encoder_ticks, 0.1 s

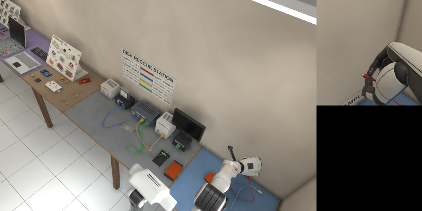R joints -7 17 113 72 -31 -5, 785 15 297, 61 16 -77, 60 -73 33, 0, tips 25 52 154, 26 76 157, 9 64 89, -14 61 79, -31 60 72. Torso joints 563. Base. Camera -243 -19 1550, 52 44 -73, 72 -69 11
1971,2238,3336,2872,1690,1991,0,25,52,154,26,76,157,9,64,89,-14,61,79,-31,60,72,563,0,0,2048

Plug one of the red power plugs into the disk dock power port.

1959,2186,3343,2903,1662,1976,0,30,79,138,32,52,139,9,63,89,-15,61,79,-30,59,72,564,0,0,2048
